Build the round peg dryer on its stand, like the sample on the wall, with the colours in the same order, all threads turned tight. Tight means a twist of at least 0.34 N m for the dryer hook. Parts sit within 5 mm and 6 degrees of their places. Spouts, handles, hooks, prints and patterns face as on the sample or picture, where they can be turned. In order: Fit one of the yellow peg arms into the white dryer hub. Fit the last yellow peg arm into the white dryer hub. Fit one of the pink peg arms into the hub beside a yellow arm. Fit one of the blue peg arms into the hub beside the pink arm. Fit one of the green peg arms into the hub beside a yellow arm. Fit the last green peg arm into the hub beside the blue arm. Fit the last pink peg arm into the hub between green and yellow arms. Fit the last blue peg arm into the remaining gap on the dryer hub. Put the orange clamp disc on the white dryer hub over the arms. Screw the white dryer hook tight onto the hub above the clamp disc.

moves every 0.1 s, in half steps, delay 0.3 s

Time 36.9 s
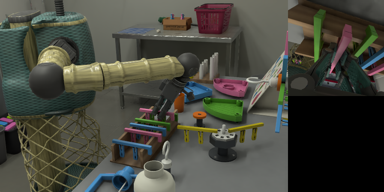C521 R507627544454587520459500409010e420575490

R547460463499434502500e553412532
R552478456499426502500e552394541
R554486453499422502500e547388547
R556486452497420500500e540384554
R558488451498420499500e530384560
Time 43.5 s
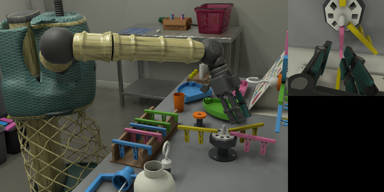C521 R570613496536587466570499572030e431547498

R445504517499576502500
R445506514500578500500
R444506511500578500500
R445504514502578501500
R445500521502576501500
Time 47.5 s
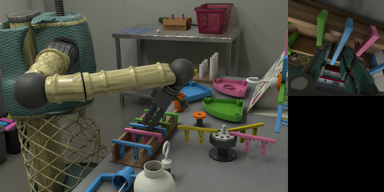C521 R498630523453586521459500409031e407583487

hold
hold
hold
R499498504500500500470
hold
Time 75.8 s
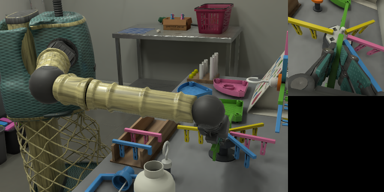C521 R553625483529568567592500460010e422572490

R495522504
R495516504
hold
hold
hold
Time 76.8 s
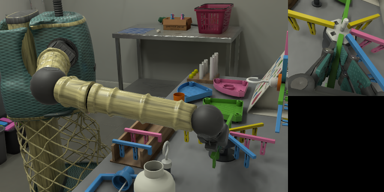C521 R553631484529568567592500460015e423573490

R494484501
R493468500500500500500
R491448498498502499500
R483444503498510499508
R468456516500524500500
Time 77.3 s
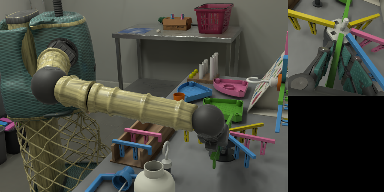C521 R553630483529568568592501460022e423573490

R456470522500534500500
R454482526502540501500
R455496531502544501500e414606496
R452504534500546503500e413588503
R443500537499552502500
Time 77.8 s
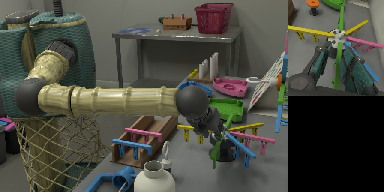C521 R547618484540568561584499446030e407584487

R433494540500560500500
R429496545500566500500
R427500545500568500500
R427498545500568500500
R421502546502568501500
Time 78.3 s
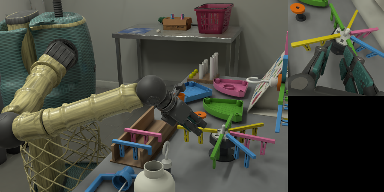C521 R532617492562569537551500414030e382610489

R416508547502566501500
R414516543503556500500
R419524539502544501500
R429530529502532501500
R441530519502524501500
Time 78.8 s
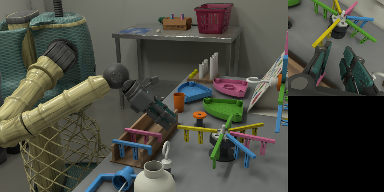C521 R510617504572569492490499401030e360624496

R458528506503516502500
R476522495503510502500
R492516491
hold
hold
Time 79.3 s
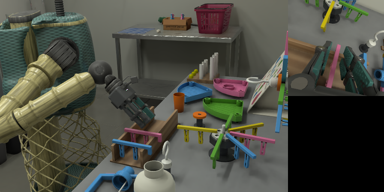C521 R493621514567569472462499408030e347632503

hold
hold
hold
R503498500
R504498498
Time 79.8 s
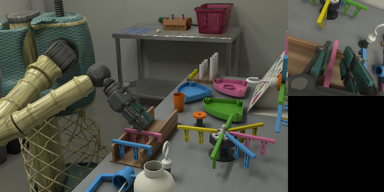C521 R491623513566569471460500408030e347632504

R502500497
hold
hold
hold
R504510501
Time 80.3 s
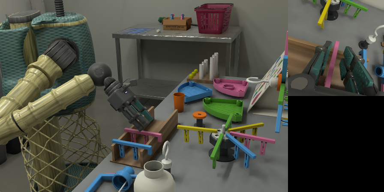C521 R492623513566569471460500408030e347632504

R508524496
R511540496
R510546497500502500500e494512508
R506542499
R502530501
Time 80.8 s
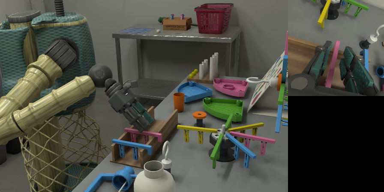C521 R493625513566570471460500408030e347632504

R499518502
R500506503
hold
hold
R500498500500500500470
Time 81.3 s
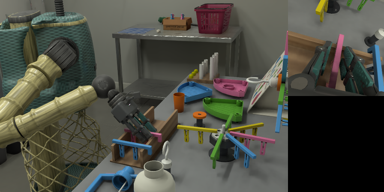C521 R494635512566570471459500409030e345634505

hold
hold
hold
hold
hold
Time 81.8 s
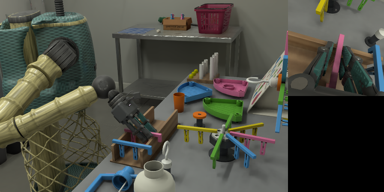C521 R494635512566570471459500409013e345634505

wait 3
R500500500
R498500499
R498500499
hold
R500500500
hold
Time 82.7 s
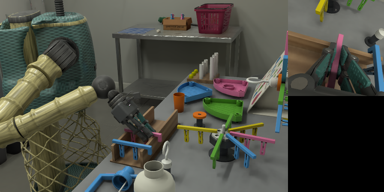C521 R494635512566569471459500409010e345634506

R500498500
R500490500
R500476500
R502450501
R504428501500502500500
R522412504500508500500
R545410506500516500500
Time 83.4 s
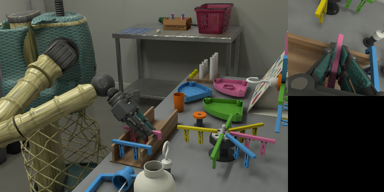C521 R494631512566570471459500409010e345634505

R570436509500526500500
R585468513498532499500
R592488513497536500500
R594494514498536499500e634410467
R593498516498534499500e634412480
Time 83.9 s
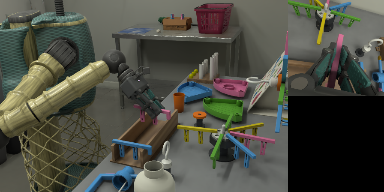C521 R505612513561570462447501415010e364621495

R588496513498532499500
R582496511500532500500
R580498512500530500500
R582498513500530500500
R582500513501530498500
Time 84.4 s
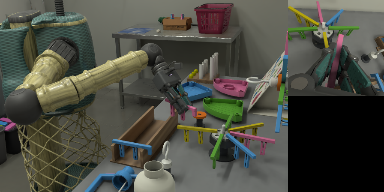C521 R530612516545569444423500437010e399594487

R578506513501530498500e615404543
R556528509500522500500e581430535
R531546505498512499500
R510546503
R502532501
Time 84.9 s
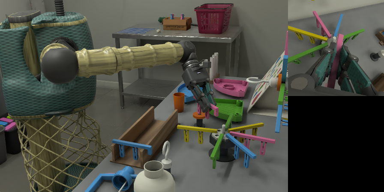C521 R551613519528570434408500461010e430564494

R499514502
hold
hold
R499500502
hold
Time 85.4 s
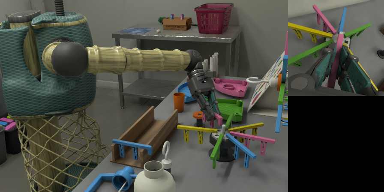C521 R554622520526569433407500464010e437560497

hold
R497508500502500501500
R494516501
R497518500500498500500
R499518502
R499518502
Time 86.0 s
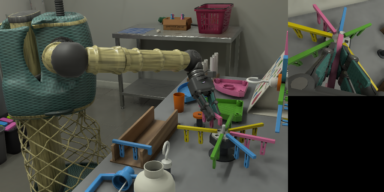C521 R554623520526570433407500464010e437561497

R499520502
R499520502
R500520503
R500516503
R499512502
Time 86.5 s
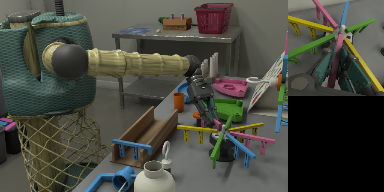C521 R553628519526569433407500463010e437562496

hold
R499500502
hold
hold
R500500503500500500511
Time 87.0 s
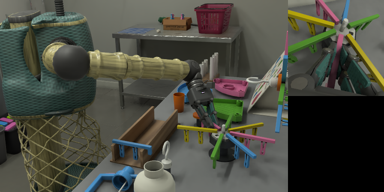C521 R553632519526570433407500463010e438563497

hold
hold
hold
R499492502
R498484503
R498468506
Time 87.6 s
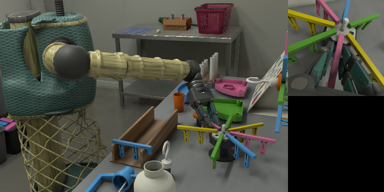C521 R553633520526570433407500463022e438563497

R496448509
R479434505500494500508
R455432494500484500500
R436450483498478499500
R432476475498476499500
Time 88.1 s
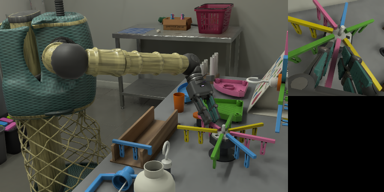C521 R552624521527570433407500463022e437561496

R434498471497474500500
R434504471497474500500
R434502471496474499500
R434502471497474498500e392618502
R433502470498474499500e384596509
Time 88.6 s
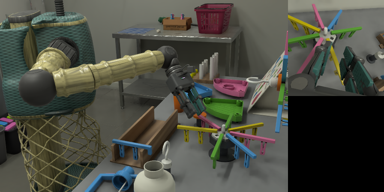C521 R536616515541569440418500443030e412579488

R425502467498472499500e373582518
R417500464497468498500e369592533
R413504460497468498500e370600545
R410510461498470499500e375596555
R410518463498476499500
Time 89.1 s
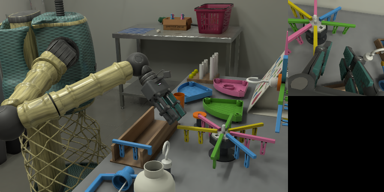C521 R517616506557567452435500424030e381609489

R414522469498480499500
R423522470498484499500
R433522473500488500500
R450518480500492500500
R467512488500496500500
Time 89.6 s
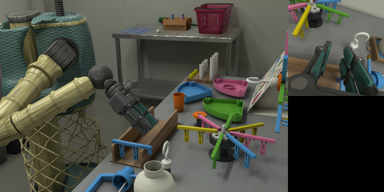C521 R493619496568565465455500411030e348632503

R484504495500498500500
R496500499
hold
hold
R502500501
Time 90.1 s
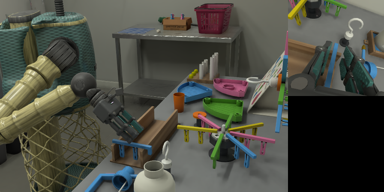C521 R483622492570564469460500408030e335640513

R503510500
R507524498
R511540496
R512550497
R508544499
R502532501
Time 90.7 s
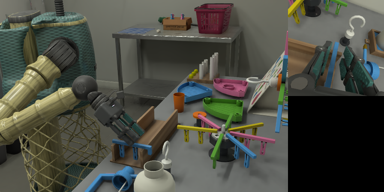C521 R485628491570564469460500409030e335640514

R499516502
R499506502
R503504500500500500470
hold
hold
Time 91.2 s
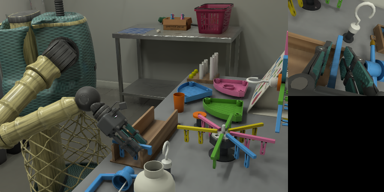C521 R485635491570564469460500409030e333642515

R501502498
hold
hold
hold
hold
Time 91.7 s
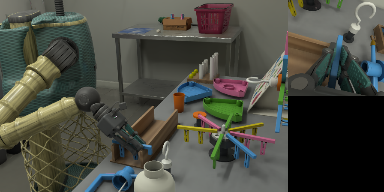C521 R486635491571564469460500408010e333642516

R500492500
R500478500
R502452501e518490486
R504432501e524484478
R517416500500494500500e539470464
R538412503499484502500e552460454
R571434505499472502500e568454448
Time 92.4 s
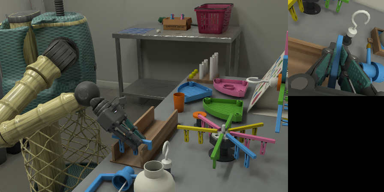C521 R486628491570564469460500408010e335641514

R601464508500462500500
R618486508501454498500
R621494507501452498500
R620498509498452499500
R620500509498452499500
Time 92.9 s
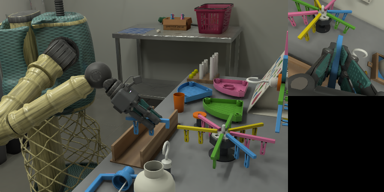C521 R503612492575565486482500402010e350630502

R618502512500452500500
R606506511500456500500
R572526511498470499500
R536544509500486497500
R510542510500496497500
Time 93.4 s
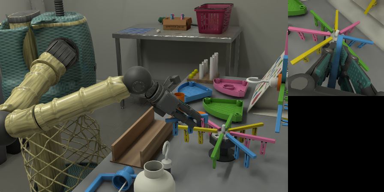C521 R535612493573565521526501404010e375613490

R500528510
R498514509
hold
R498498509
hold
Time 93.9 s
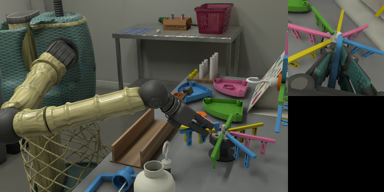C521 R543621493572564528536501407010e384607488

hold
hold
R501500506
R501500506
R499502504
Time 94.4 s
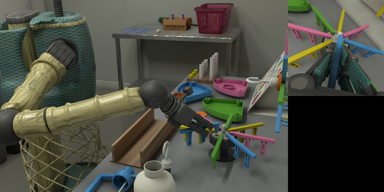C521 R543621494572564528536500407010e383607488

hold
hold
hold
R498506499501498498500
R497512498502498497500
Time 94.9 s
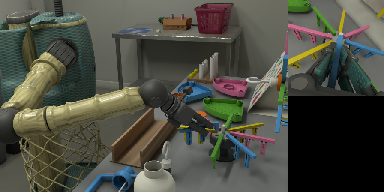C521 R543621495572564528536500407010e383607488

R496516499
R497518500
R499522502
R499524502
R499522502
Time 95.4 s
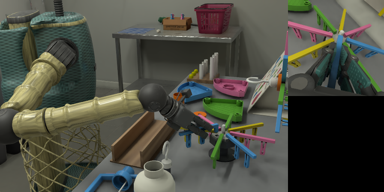C521 R542623495572563529537501407010e382608489

R499524502
R498528503
R498530503
R498530503
hold
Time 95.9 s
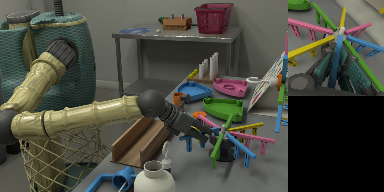C521 R542627494575560529536500407010e381610489

hold
R500518500
R501508498
R500500500
R502496501500500507500
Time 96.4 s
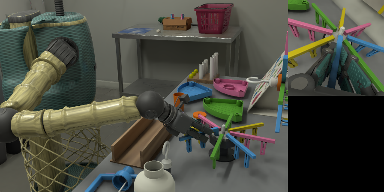C521 R542627494576559527534499406010e380611489

R500488503
hold
R498496506
R498500506
R498504506
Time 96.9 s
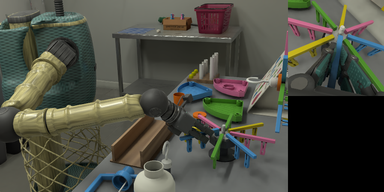C521 R543627494572563529536502407010e383609489

R498506506
hold
hold
R498500503
hold
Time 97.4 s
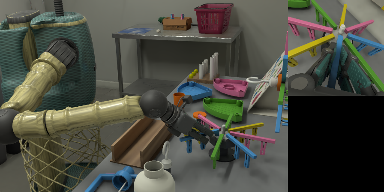C521 R543628494573563529536501407010e382609489

hold
R498506503
R498512503
R498516503
R498514503
R498510503
